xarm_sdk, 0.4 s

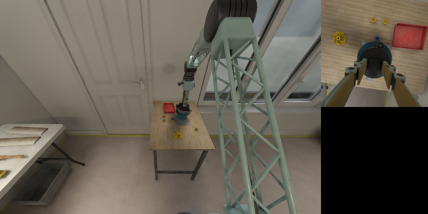R 916 -19 227, 0 0 -100, 100 0 0, 50. Base. Camera 66 210 830, 79 0 -61, 0 -100 0
arm.set_servo_cartesian([915.6, -19.5, 226.9, -179.8, -0.1, 90.0])
arm.set_gripper_position(241)
base.move(0.0, 0.0, 0.0)

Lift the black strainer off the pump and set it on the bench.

arm.set_servo_cartesian([915.6, -19.5, 216.9, -179.8, -0.2, 90.0])
base.move(0.1, -0.2, 0.0)
